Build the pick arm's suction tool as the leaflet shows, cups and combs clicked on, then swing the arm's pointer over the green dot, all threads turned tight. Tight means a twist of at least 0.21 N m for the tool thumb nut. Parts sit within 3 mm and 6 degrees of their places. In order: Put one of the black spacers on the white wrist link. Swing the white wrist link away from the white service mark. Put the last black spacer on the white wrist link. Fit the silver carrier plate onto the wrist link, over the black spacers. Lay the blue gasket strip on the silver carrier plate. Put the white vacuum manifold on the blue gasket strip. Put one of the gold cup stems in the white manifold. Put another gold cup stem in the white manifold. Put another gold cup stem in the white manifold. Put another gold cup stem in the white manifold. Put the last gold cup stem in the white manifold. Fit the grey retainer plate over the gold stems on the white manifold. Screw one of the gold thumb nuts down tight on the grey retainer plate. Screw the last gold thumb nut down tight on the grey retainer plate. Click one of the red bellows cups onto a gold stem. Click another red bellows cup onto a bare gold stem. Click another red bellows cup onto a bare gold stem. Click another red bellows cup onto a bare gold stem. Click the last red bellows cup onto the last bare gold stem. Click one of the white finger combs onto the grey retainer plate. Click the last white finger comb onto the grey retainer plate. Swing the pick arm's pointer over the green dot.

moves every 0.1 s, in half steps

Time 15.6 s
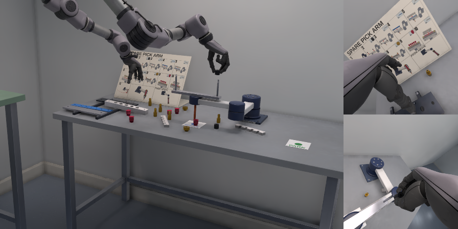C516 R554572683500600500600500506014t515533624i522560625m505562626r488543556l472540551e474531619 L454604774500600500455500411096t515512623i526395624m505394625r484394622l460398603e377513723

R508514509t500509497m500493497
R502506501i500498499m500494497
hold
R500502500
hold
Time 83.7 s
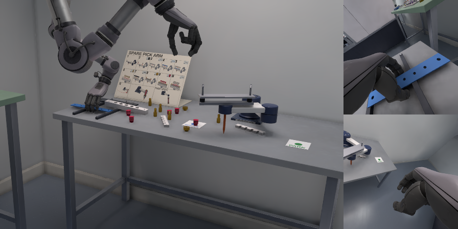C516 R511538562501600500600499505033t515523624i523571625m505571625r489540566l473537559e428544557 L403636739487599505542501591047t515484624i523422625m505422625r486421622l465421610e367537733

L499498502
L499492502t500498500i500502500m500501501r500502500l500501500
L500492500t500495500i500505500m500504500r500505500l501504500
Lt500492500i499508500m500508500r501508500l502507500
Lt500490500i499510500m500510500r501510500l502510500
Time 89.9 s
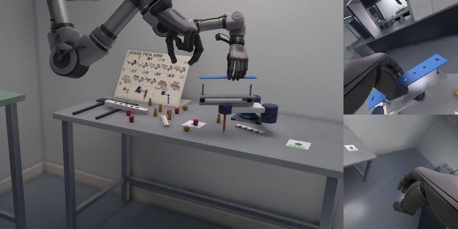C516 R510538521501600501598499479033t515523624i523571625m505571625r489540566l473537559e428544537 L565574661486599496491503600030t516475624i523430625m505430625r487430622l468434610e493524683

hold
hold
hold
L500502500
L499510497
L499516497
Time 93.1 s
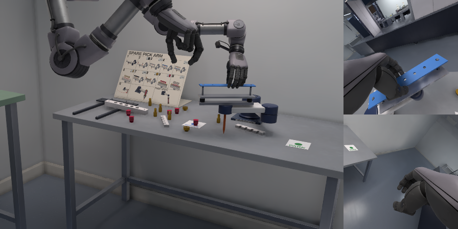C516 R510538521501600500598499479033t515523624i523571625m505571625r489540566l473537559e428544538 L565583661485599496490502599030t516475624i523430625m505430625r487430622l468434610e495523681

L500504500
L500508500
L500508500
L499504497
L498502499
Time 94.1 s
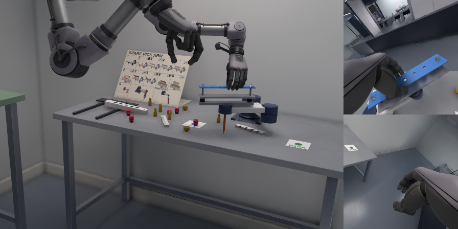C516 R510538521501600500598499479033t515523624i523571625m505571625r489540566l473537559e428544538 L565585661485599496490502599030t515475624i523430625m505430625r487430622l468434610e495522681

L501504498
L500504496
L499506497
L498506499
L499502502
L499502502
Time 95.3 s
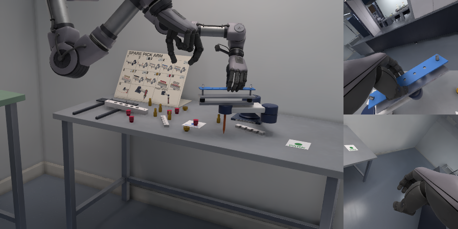C516 R510538521501600500598499479033t515523624i523571625m505571625r489540566l473537559e428544538 L565587661485599496490502599030t515475624i523430625m505430625r487430622l468434610e496521680

L500524500
L502522501
L502516501
L500510500
hold
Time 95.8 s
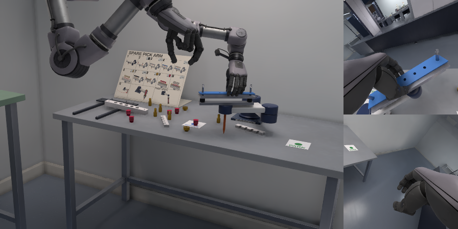C516 R510538521501600500598499479033t515523624i523571625m505571625r489540566l473537559e428544538 L565591661485599496490502599030t515475624i523430625m505430625r487430622l468434610e498518679

hold
Lt502477493i499514496m500506499r500504499
Lt501492498i500505499m500502500r500501500
Lt500501500i500499500m500499500r500499500
Ll500499500
Li500499500m500499500r500499500l500498500
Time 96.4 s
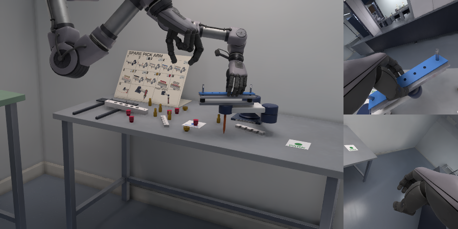C516 R510538521501600500598499479033t515523624i523571625m505571625r489540566l473537559e428545538 L565591661485599496490502599033t516477624i523428625m505429624r487430622l468433610e498518679

Lt499500500i500499500m500498501r500498500
Lt500502500i500497500m500496501r500496500l499496500
Lt499508500i501494500m500492501r499492500l498492500
Lt499508500i500495500m500490501r499492500l498491500
Lt499507500i500498500m500490501
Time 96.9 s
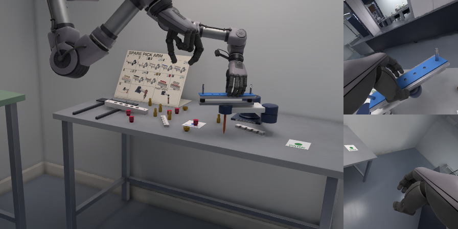C516 R510538521501600500598499479033t515523624i523571625m505571625r489540566l473537559e428545538 L565592661485599496490502599047t515484624i523422625m505421625r486422621l466424610e498518679

L498502499t500502500m500492501r500499500
L500488500i500499500m500499500l500498500
L500476500i500499500m500503500
L496478502m500504500
L493482505500496500500m500503500
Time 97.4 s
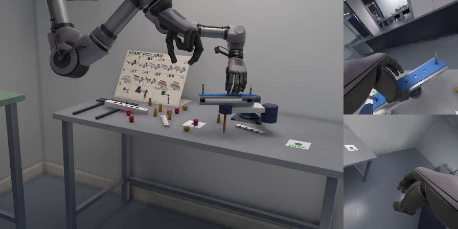C516 R510538521501600500598499479033t515523624i523571625m505571625r489540566l473537559e428544538 L565588661485599496490502599049t515485624i523422625m505421625r486422621l465421610e496521680

L477482512500484500500
L456484520500472500500
L434494531501460498500
L423500536501450498500
L415508538499448497500
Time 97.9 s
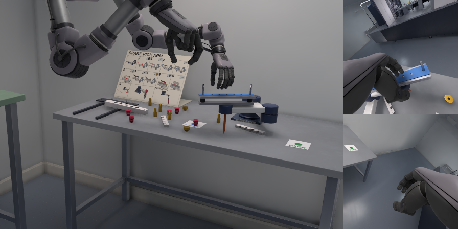C516 R510538521501600501598500479033t515523624i523571625m505571625r489540566l473537559e428544537 L552585667488599494461501592049t515485624i523422625m505421625r486422621l465421610e471540693

L412512539499446497500
L411516538500444500500
L411518538500444500500
L412522539501444498500
L412524539503444499500
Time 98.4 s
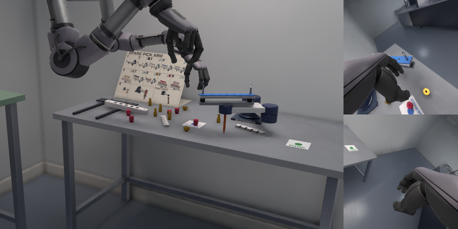C516 R510538521501600501598500479033t515523624i523571625m505571625r489540566l473537559e428544537 L526590678495599490418501557049t515485624i523422625m505421625r486422621l465421610e433545710

L415522538503446499500
L415524538504446498500
L412526539504444498500
L413528537503446499500
L415528538503446499500
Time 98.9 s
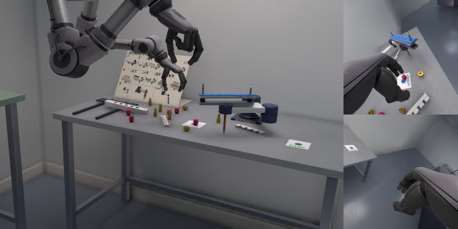C516 R510538521501600501598500479033t515523624i523571625m505571625r489540566l473537559e428544537 L505595687500600491401501514049t515485624i523422625m505421625r486422621l465421610e401540710

L412530539504446500500
L413532537503446502500
L416532537503446502500
L418532538504446500500
L416534537503446502500
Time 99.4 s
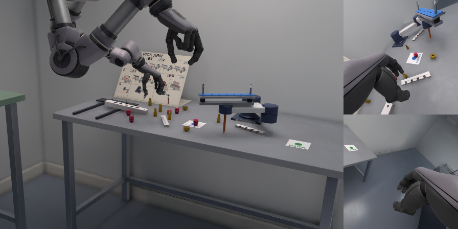C516 R510538521501600500598500479033t515523624i523571625m505571625r489540566l473537559e428544538 L480604698504600495409501459049t515485624i523422625m505421625r486422621l465421610e380532700

L416536537503446502500
L418534538503446502500
L417536535503446502500
L418538538502446504500
L419540536501448503500
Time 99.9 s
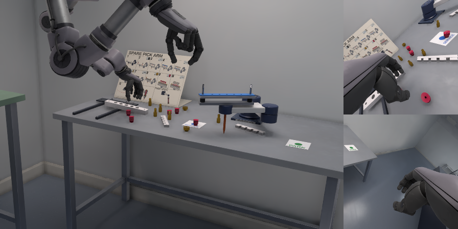C516 R510538521501600500598500479033t515523624i523571625m505571625r489540566l473537559e428544538 L459613707503600498437501423049t515485624i523422625m505421625r486422621l465421610e370526695

L424542535502450501500
L445534523502464501500
L470524512502480501500
L489512507
L498506503499498502500
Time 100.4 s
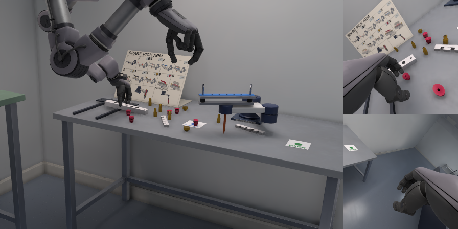C516 R510538521501600500598499479033t515523624i523571625m505571625r489540566l473537559e428544538 L446620713503600500461501408049t515485624i523422625m505421625r486422621l465421610e369525693

L500502500
hold
hold
hold
hold
B498508500
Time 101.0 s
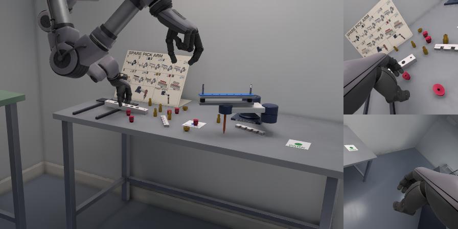C516 R510538521501600500598499479033t515523624i523571625m505571625r489540566l473537559e428544538 L446621713502600500461501408049t515485624i523422625m505421625r486422621l465421610e369525693

B495522500
B492538500
B490547500
B490548500
B491543500
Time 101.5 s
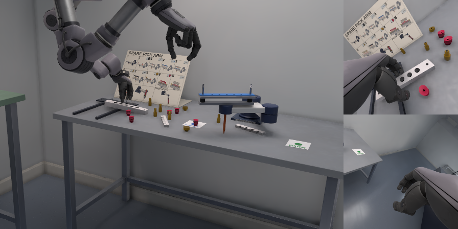C516 R510538543501600500598500479033t515523624i523571625m505571625r489540566l473537559e428544557 L446621735502600500461501408049t515485624i523422625m505421625r486422621l465421610e369525713

B493532499
B497515499
hold
hold
hold
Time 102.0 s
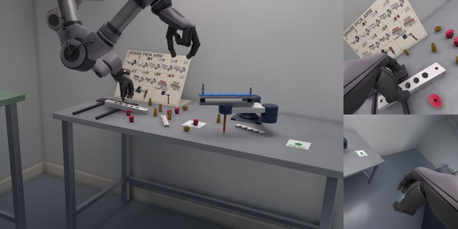C516 R510538549501600500598499479033t515523624i523571625m505571625r489540566l473537559e428544566 L446621741502600500461501408049t515485624i523422625m505421625r486422621l465421610e369525722

hold
hold
hold
hold
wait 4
L500512500
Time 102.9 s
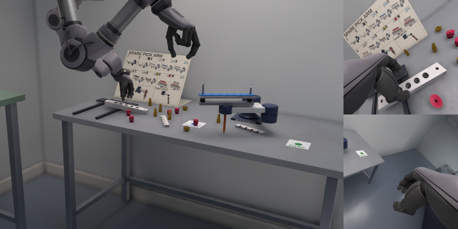C516 R510538549501600500598499479033t515523624i523571625m505571625r489540566l473537559e428544566 L446621741502600500461501408049t515485624i523422625m505421625r486422621l465421610e369525722

L500526500
L498536499
L498538499
L500532500
L501522498
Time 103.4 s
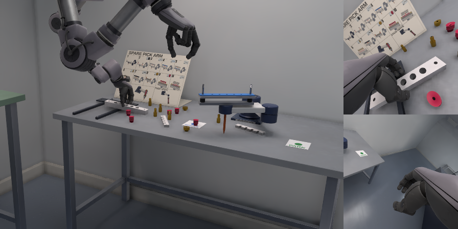C516 R510538549501600500598499479033t515523624i523571625m505571625r489540566l473537559e428544566 L446629741502600500461501408049t515485624i523422625m505421625r486422621l465421610e373529721

L500512500
L500506500
hold
hold
L500500500t500498500i500502500m500501500r500502500
Lt500495500i499505500m500505500r500505500l501504500
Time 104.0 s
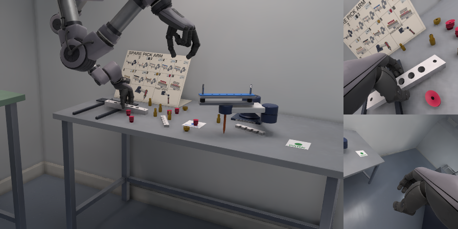C516 R510538549501600500598499479033t515523624i523571625m505571625r489540566l473537559e428544566 L446631741502600500461501408048t515485624i523422625m505421625r486422621l465421610e374530720

Lt500491500i499508500m500508500r501508500l502507500
Lt500489500i499510500m500510500r501510500l502510500
Lt500490500i500505500r500505500l502509500
Lt500501500i500501500m500501500r500499500l501504500
Lt502485497i499508498m500503499r500502499l501503500
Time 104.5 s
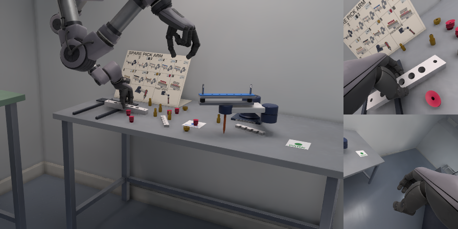C516 R510538549501600500598499479033t515523624i523571625m505571625r489540566l473537559e428544566 L446631741502600500461501408033t515478625i523430626m505430626r487429622l468433610e374530721

Lt503469489i499517495m500507497r500504499
Lt505458482i498523492m500511496r500505499
Lt505460483m500511496r500505499
Lt505460482i498525491m500514495r500506499l500502500
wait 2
L500486500t504462484i498524492m500513496
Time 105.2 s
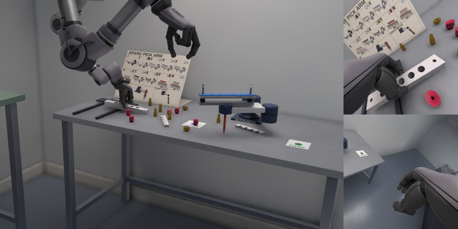C516 R510538549501600500598499479033t515523624i523571625m505571625r489540566l473537559e428544566 L446631741502600500461501408029t515475624i523430626m505430625r487430622l468436610e374530720

L500470500t504464485i498523493m500512496
L504464498501502498500t504466486i498522493
L514460492501510498500t504468488i498521494
L538446474498524499500t503469489i498520494m500511497r500505499
L560432456498540499500t503470490i498519495m500510497
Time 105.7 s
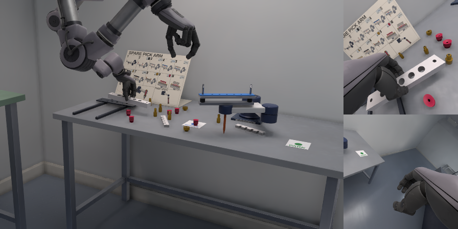C516 R510538549501600500598500479033t515523624i523571625m505571625r489540566l473537559e428544566 L452618737503600499449501414030t515475624i522431626m505430626r487430622l468436610e370527720

L574432448498548499500t503471490i499518495
L579438444498550499500t503472491i499517495m500509497r500504499
L583440442499554497500t502473491i499516495
L583444442499556497500
L583448442498554499500i499517495
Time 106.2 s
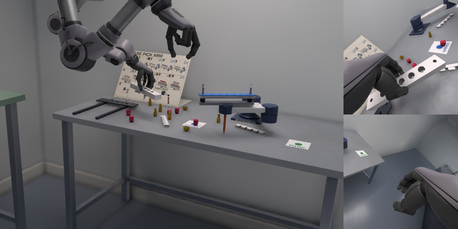C516 R510538549501600500598499479033t515523624i523571625m505571625r489540566l473537559e428544566 L474603722503600497414501448030t515476624i522431626m505430626r487431622l468436610e372530715

L584450443498554499500t503470490i499518495
L584452443498556499500t504467488i498519494m500510496r500505499
L584452443498556499500t504466487
L585452441498556499500t503467488
L586454439498556499500t503468488
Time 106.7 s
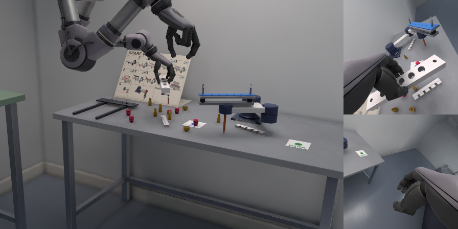C516 R510538549501600500598499479033t515523624i523571625m505571625r489540566l473537559e428545566 L494591707502600494400501492030t515476624i522431626m505431625r487431622l468436610e388542712

L586456439497556501500
L584460443499554502500
L585462441499556502500
L585462441497556501500
L588462440497556501500
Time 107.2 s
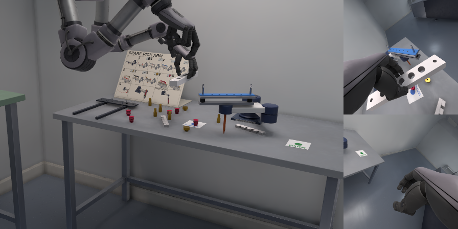C516 R510538549501600500598499479033t515523624i523571625m505571625r489540566l473537559e428545566 L520579689498600493412501548030t515476624i522431626m505431625r487431622l468436610e419551711

L587464442499556502500
L589466438499556502500
L589468438499556502500
L586472439499556502500
L589472438499556502500
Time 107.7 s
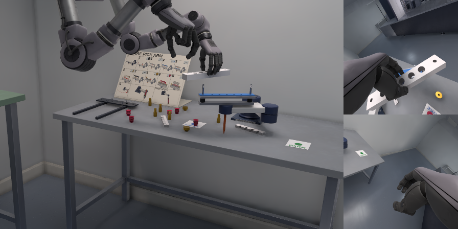C516 R510538549501600500598499479033t515523624i523571625m505571625r489540566l473537559e428545566 L541572675493600495445500584030t515476624i522431626m505431625r487431622l468436610e457548703

L588478440499554502500
L585486441497554501500
L565498452498542499500
L545508466500530500500
L523512484500516500500
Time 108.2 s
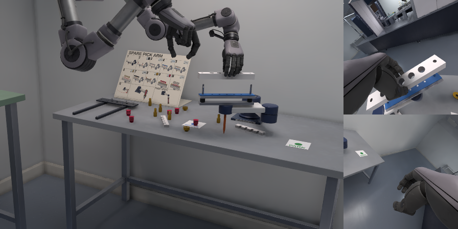C516 R510538549501600500598499479033t515523624i523571625m505571625r489540566l473537559e428545566 L561570661490599498485501599030t514476624i522431626m505431625r487431622l468436610e486530692

L510510494
hold
L500504500
hold
L500500500
hold
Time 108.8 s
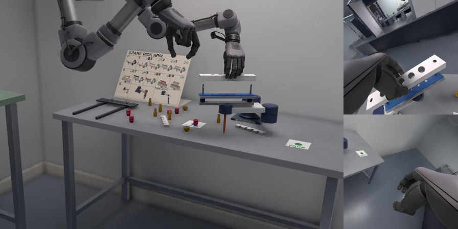C516 R510538549501600500598500479033t515523624i523571625m505571625r489540566l473537559e428544566 L562572660490599498488501599030t514476624i522431626m505431625r487431622l468436610e487529692

hold
hold
L503508499
L504516498
L502514497
L501508498
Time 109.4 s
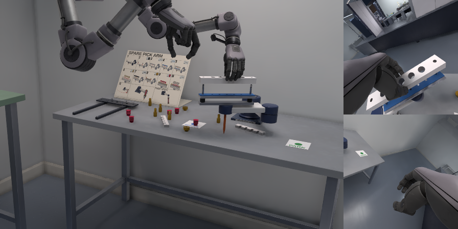C516 R510538549501600500598499479033t515523624i523571625m505571625r489540566l473537559e428544566 L562575660490599498488501599030t514476624i522431626m505431625r487431622l468436610e488529692

L502502501501498498500
L502500501
L500500500500500500500
hold
hold
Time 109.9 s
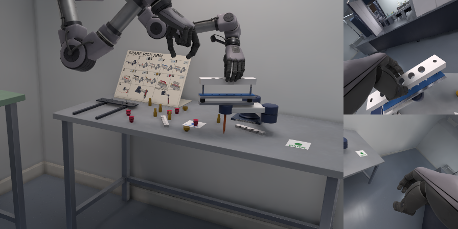C516 R510538549501600500598499479033t515523624i523571625m505571625r489540566l473537559e428544566 L562576660491600498487501599030t514476624i522431626m505431625r487431622l468436610e487529691

L501500498
L499502497
L500504496
L501504498
L500502500
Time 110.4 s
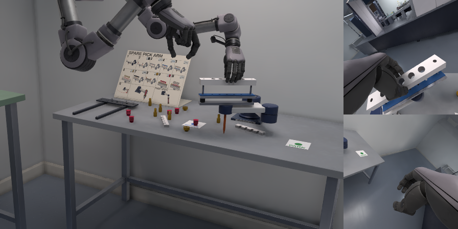C516 R510538549501600500598499479033t515523624i523571625m505571625r489540566l473537559e428544566 L562577660491600498487501599030t514476624i522431626m505431625r487431622l468436610e487529691

L497502501t505466487i498520494
L499500502t505465487
L501500503m500511496
L502500501t504466487
L503500499t504467488i499519494m500510497
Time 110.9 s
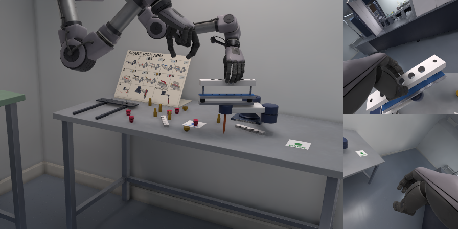C516 R510538549501600500598500479033t515523624i523571625m505571625r489540566l473537559e428544566 L562577660491600498487501599030t515476624i522431626m505431625r487431622l468436610e487529691

L503502499
L501502498
Lt504468488
L500500500t504469489
L500500500i499518495
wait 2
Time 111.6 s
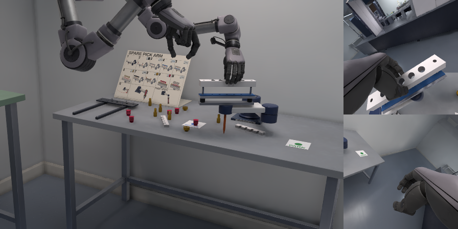C516 R510538549501600500598500479033t515523624i523571625m505571625r489540566l473537559e428544566 L562578660491600498487501599030t515476624i522431626m505431625r487431622l468436610e487529691

hold
hold
Lt503470490m500509497
L501498498
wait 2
L501502498
L501506498
L501506498
L499504497
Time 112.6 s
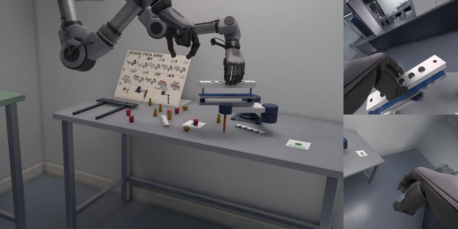C516 R510538549501600500598500479033t515523624i523571625m505571625r489540566l473537559e428544566 L562579660491600498487501599030t515476624i522431626m505431625r487431622l468436610e487529691

hold
L498500499t503470490i499516495
L499500502
L501502503
L503502502
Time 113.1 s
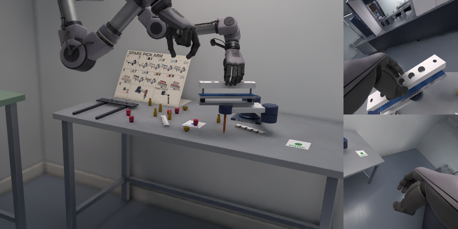C516 R510538549501600500598499479033t515523624i523571625m505571625r489540566l473537559e428544566 L562580660491600498487501599030t515476624i522431626m505431625r487431622l468436610e487529691

L503500499
L502500497
L500502496
L499502497
L498504499
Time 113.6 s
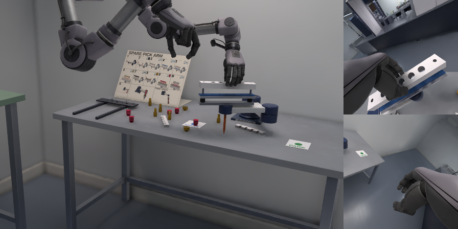C516 R510538549501600500598499479033t515523624i523571625m505571625r489540566l473537559e428544566 L562580660491600498487501599030t515476624i522431626m505431625r487431622l468436610e488528691

Lt504469489i499517495
L500504500
hold
Lt504467488i499518495m500510497
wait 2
L498494499
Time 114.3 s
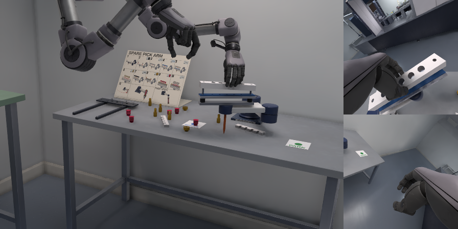C516 R510538549501600500598499479033t515523624i523571625m505571625r489540566l473537559e428544566 L563581660490600498487501599030t515476624i522431626m505431626r487431622l468436610e488528691

L498490499t504469489
L499492497
L500498496t504470490i499517495m500509497
L499500497
L497498501t504470490i499516495
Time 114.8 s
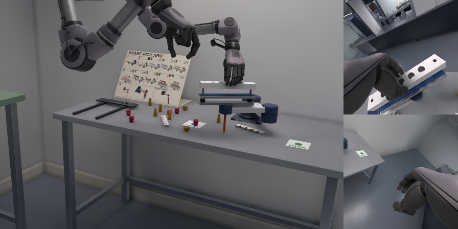C516 R510538549501600500598499479033t515523624i523571625m505571625r489540566l473537559e428544566 L562580660491600498487501599030t515476624i522431626m505431626r487431622l468436610e487529691

Lt504471490
L501500503
L502500501t504470490
L503500499t504469489i499517495m500509496
L502498497
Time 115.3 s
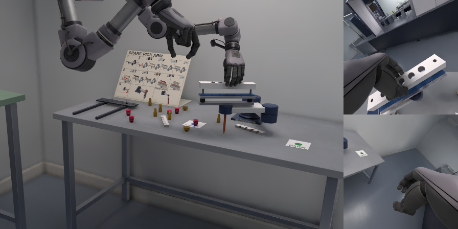C516 R510538549501600500598499479033t515523624i523571625m505571625r489540566l473537559e428544566 L562580660491600498487501599030t515476624i522431626m505431626r487431622l468436610e488528691

L500498496
L498498496t504467488i499518494
L496498500m500510496
L499500502t504466487
L501500503499500502500
